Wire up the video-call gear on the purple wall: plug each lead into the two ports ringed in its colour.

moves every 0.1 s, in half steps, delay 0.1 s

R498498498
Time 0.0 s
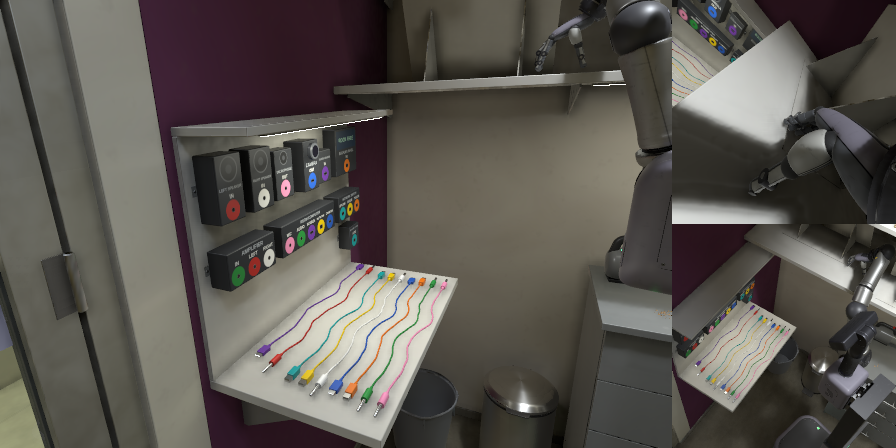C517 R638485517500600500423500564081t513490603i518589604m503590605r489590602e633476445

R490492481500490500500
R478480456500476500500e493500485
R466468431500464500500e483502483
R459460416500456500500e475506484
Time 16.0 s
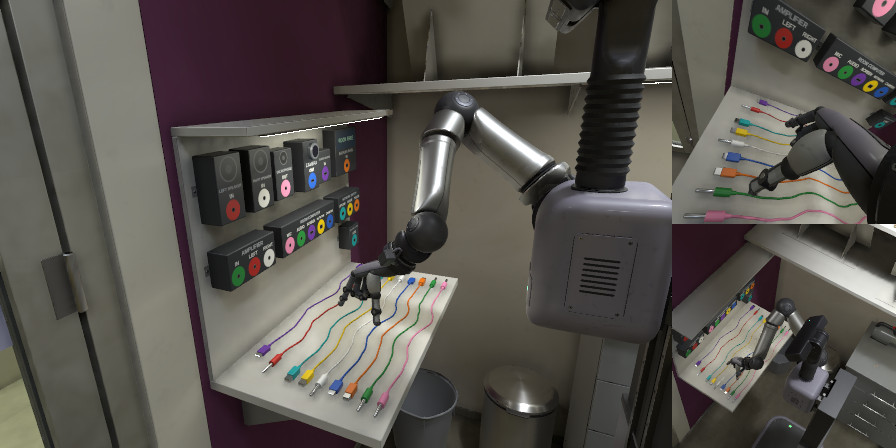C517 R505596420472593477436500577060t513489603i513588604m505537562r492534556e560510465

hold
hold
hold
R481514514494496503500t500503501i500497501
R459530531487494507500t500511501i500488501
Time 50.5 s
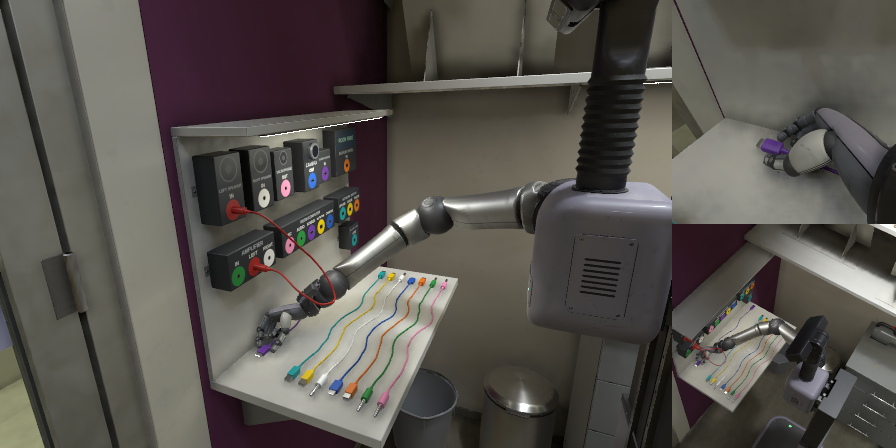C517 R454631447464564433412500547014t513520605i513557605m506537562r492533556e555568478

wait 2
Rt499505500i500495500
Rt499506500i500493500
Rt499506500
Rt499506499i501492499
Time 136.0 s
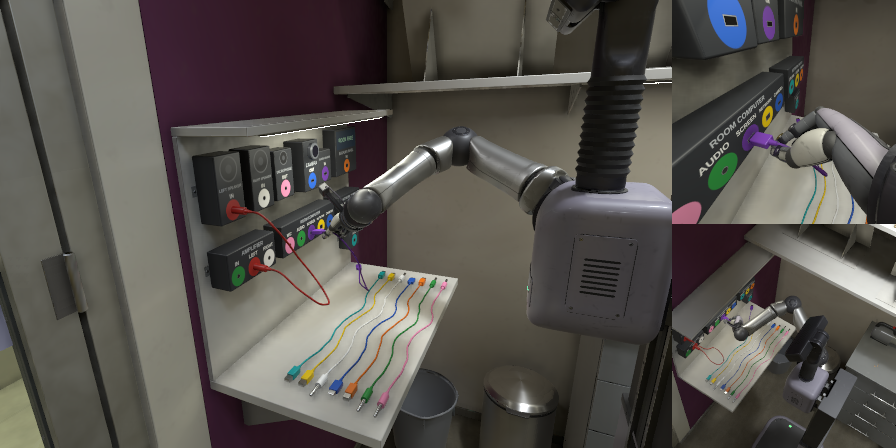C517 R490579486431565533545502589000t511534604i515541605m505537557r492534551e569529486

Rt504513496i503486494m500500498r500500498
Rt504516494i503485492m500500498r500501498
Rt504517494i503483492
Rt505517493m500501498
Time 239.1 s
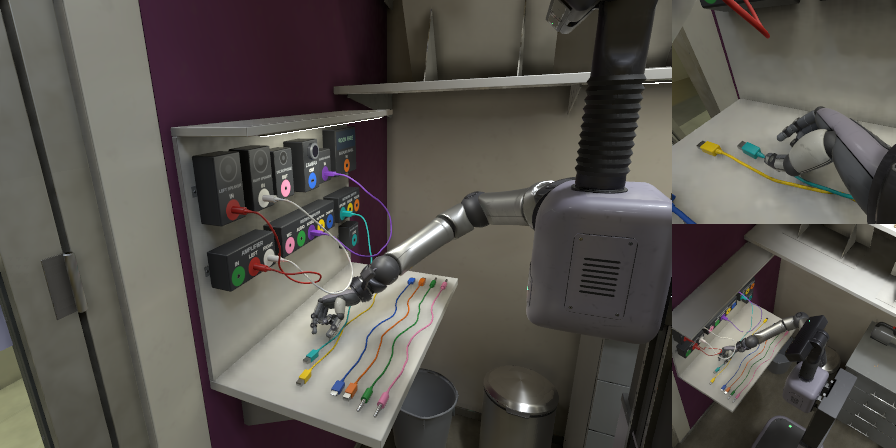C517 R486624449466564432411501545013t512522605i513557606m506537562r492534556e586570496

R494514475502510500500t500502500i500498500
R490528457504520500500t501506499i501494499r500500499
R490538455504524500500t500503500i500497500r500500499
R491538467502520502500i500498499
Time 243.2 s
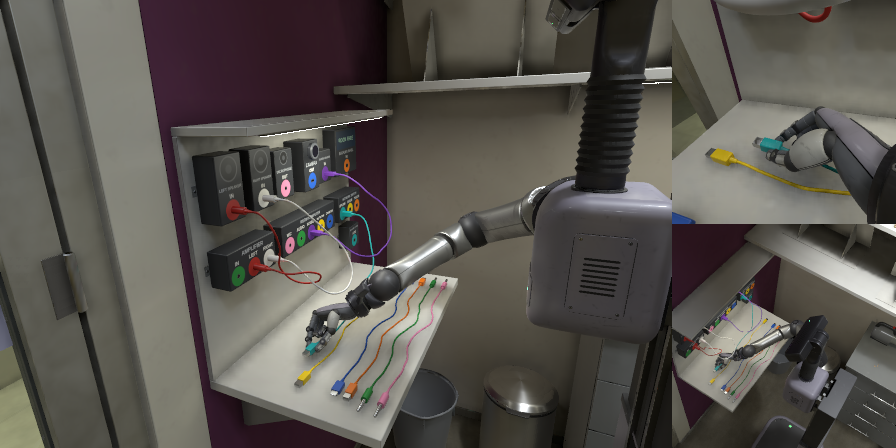C517 R482626439458565437417499556004t513527605i513550606m506537556r492534551e583581491

hold
hold
R514472505502502500500t500508498i501491498
R531450517502508500500t501509497i502490497
R559436533506516503500
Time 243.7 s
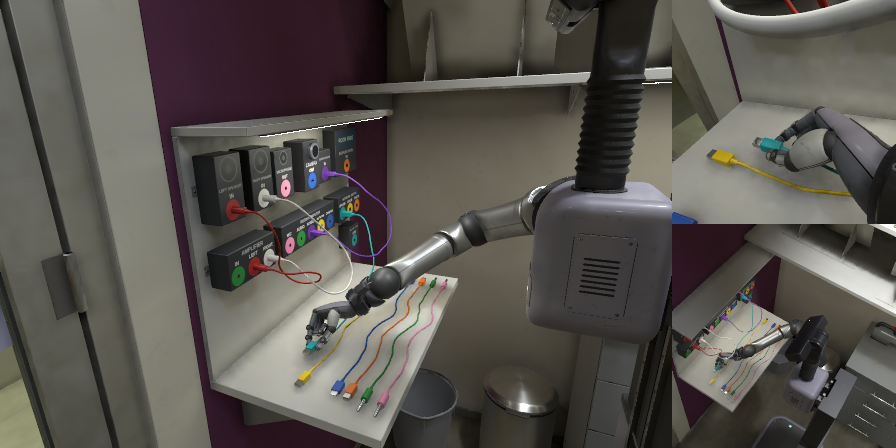C517 R482625440458565437417499556004t513527605i513550606m506537556r492535549e583581491

R584438547507524507500m500501499r500501499
R605450561509534509500i501491497
R616462574509540511500t501512497i501489496e629476521
R617472586509544513500t501513497i502488496m500500499r500500499e631470513
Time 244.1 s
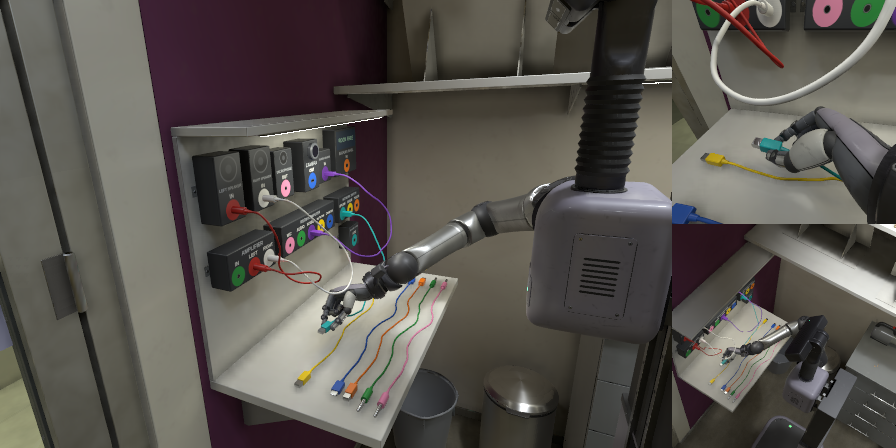C517 R492616447450566444423496564005t513526605i514549606m506538555r492536549e594576496

R612476596509546513500t501515496i502486495m500500498
R603478605507546515500t501516495i502485494r500500499
R595478612505546514500t502517494i503483493
R588476618501544512500t502518494i503482493
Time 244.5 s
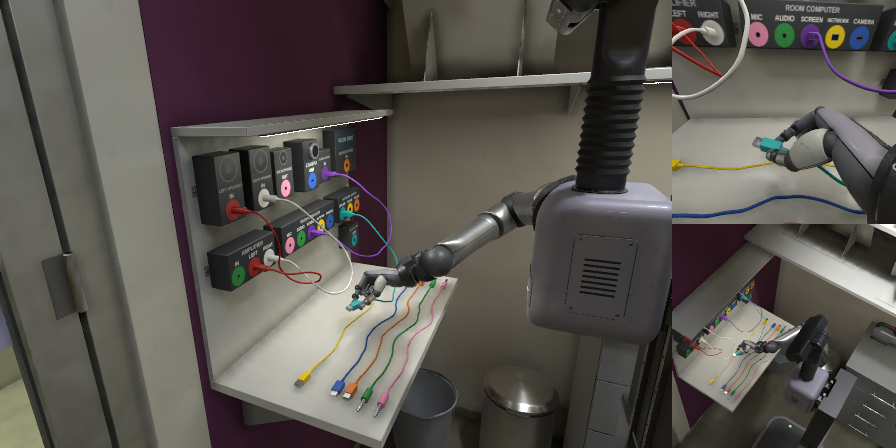C517 R509612462434564461441488580004t513527605i513549606m506538553r492536548e614571498

R582474621499544512500t502516495i503485494
R576468623495544510500t501511497i501490497
R572466625493544507500t501509497i502491497
R565460628489544507500i501491497m500500501
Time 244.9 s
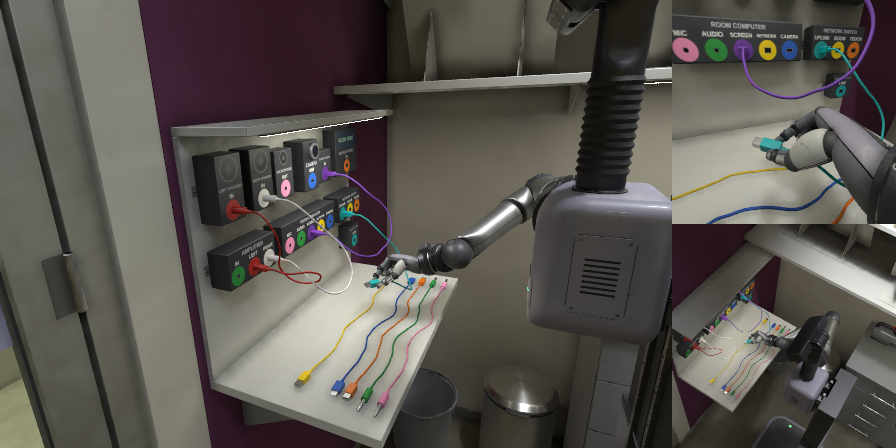C517 R522608481423560478462485591004t513527605i514549606m506538553r492536547e627559497

R561456630488546505500e550430474
R557456631488548503500
R551458631488550501500
R539466634488550499500
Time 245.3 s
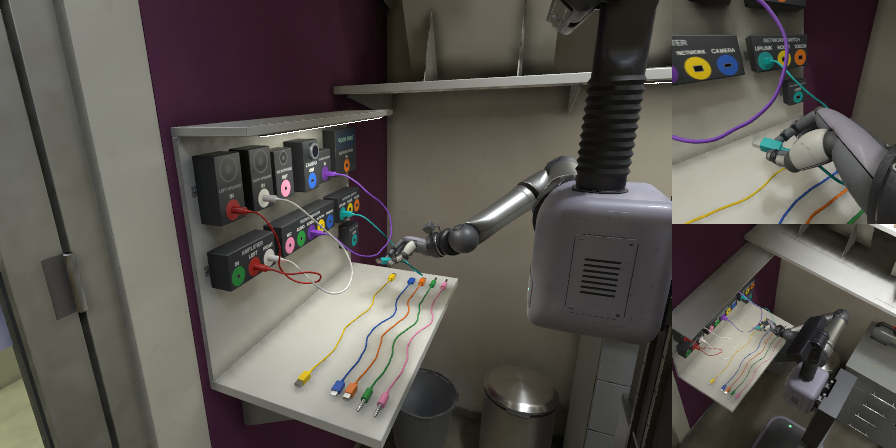C517 R531602501418556493485490598005t513527605i513550606m506538554r492536547e636548493

R527474637488552499500
R508496637488552497500
R489514634488552497500
R467536624490550497500r500500501
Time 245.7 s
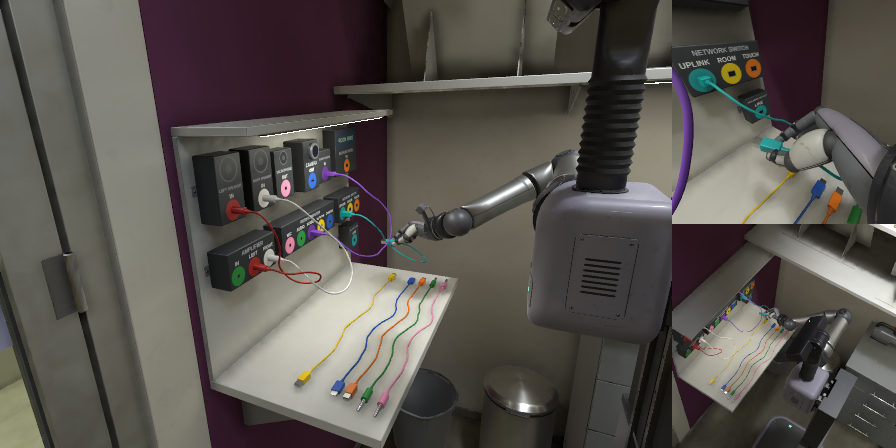C517 R536598525419557514515497599005t513527605i513550606m506538554r492536547e636548493

R448546610492546497500t502511497i502489496
R434546591494540496500t502513497i502487496r500501500
R430538570494534496500t502514496i502486495m500500499r500500499
R444524543t502516495i502485494
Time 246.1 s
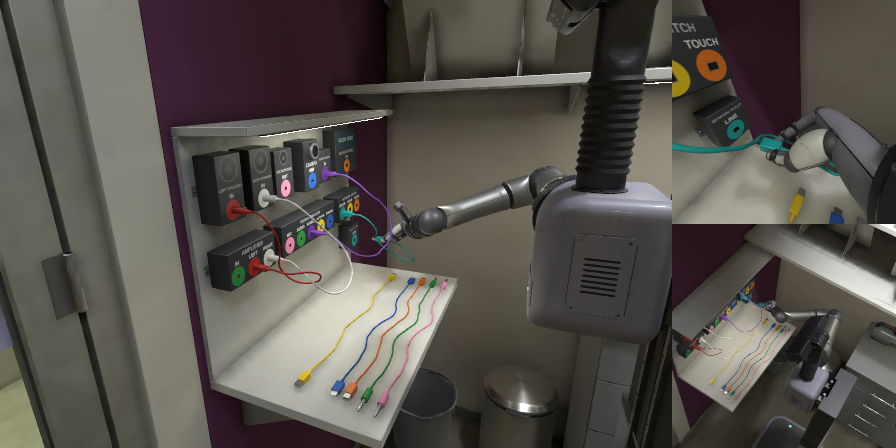C517 R529605543425559530538501593004t513527605i514550606m506538554r492536548e622561498

Rt502517494i503483493r500500499
R485504507500506500500t501516495i502485494
Rt500511497i500489496
R498498498t500509498i498491497
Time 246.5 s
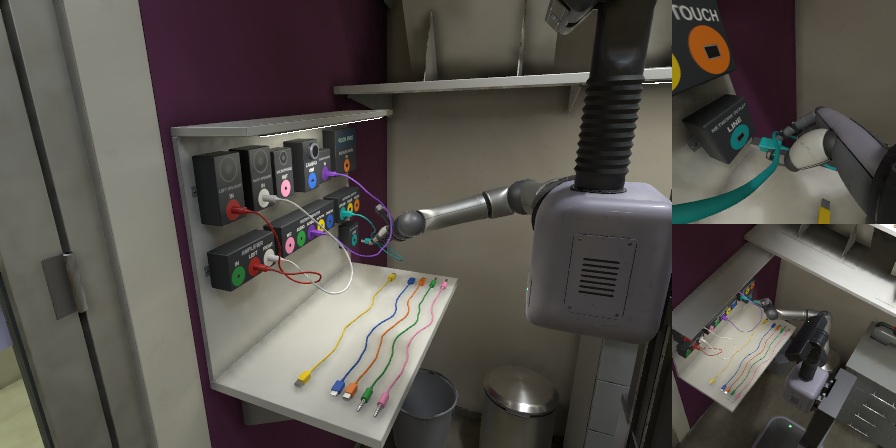C517 R524607547428561534545502589004t513527605i516549606m506538553r492536547e616564499

Rm500500501r500500501
Rt501510497
Ri502490497
hold
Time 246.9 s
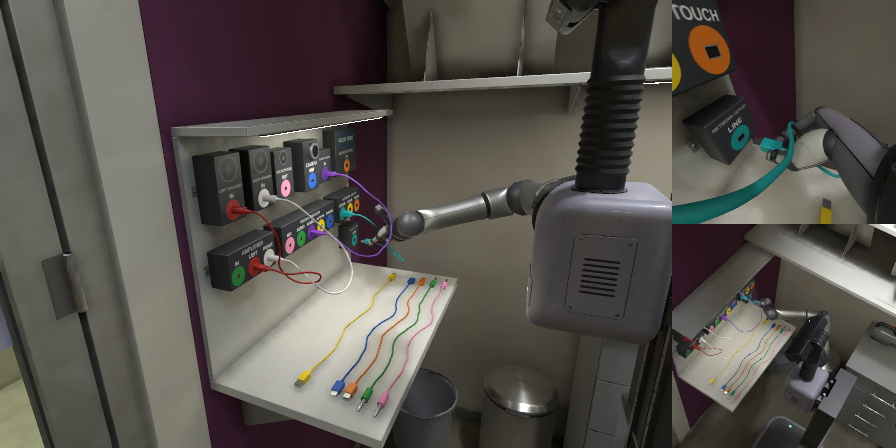C517 R524607547428561535545502589004t512527605i513550606m506538553r492536547e616564499

hold
hold
hold
R488494503492506495500e482514500
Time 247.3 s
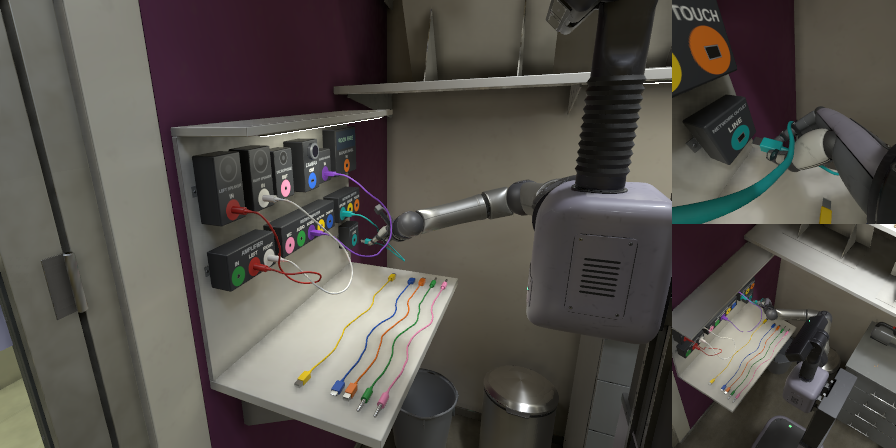C517 R524607547428561535545502589004t512527605i514550606m506538554r492536548e616564499

R473488508487510493500
R467490511485510491500
R467494511
R477500510
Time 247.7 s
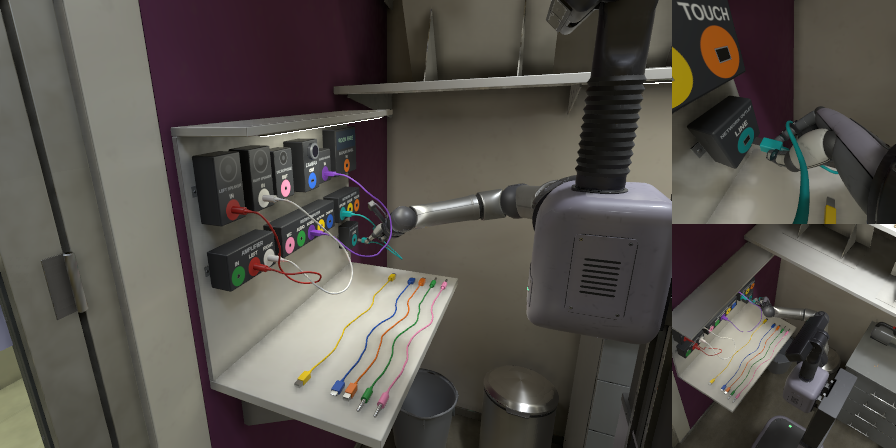C517 R520606549432565534549506587004t512527605i514550606m506538554r492536548e612566499

R485504509
R491504507
R494504505
R492502503
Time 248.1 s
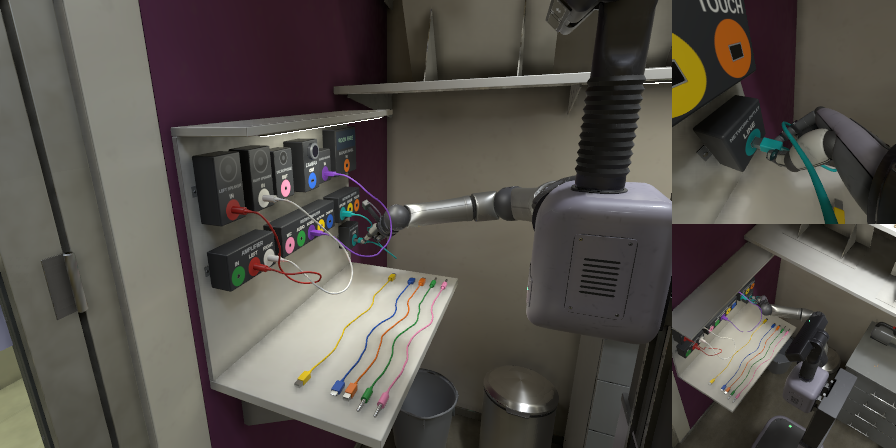C517 R518607551433566534550506587004t512527605i514550606m506538554r492536548e608568499

R492498501
hold
Rt501510497i501489496
Rt502512497i502487496
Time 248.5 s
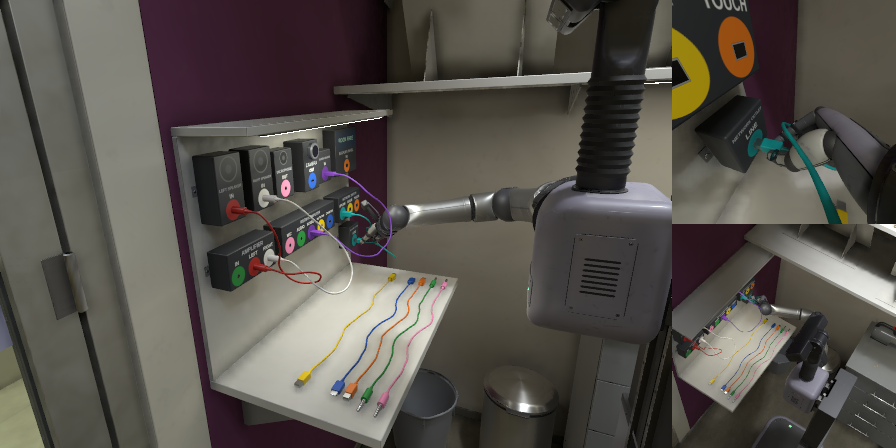C517 R517607551433566534550506587004t512527605i514550606m506538554r492536548e607568499

Rt502514496i502485495
Rt503515495i503484494m500500499r500500499
Rt503516494i503482493
R496500498500500502500t503521492i503478490
